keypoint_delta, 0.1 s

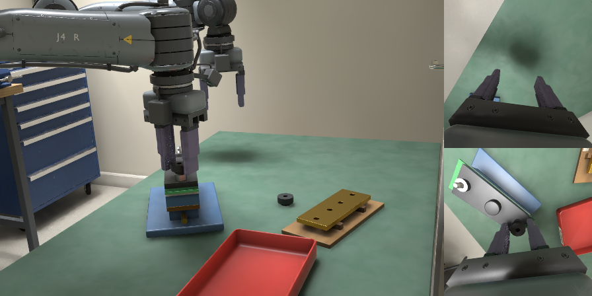R -87 262 788, 0 100 0, 82 0 -57, 38. L -12 234 1136, 0 100 0, 99 0 11, 72. Base. Camera 1237, -2 29 96, 100 6 0

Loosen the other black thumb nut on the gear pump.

R500500500518500517481500483 L500500500 B500500500
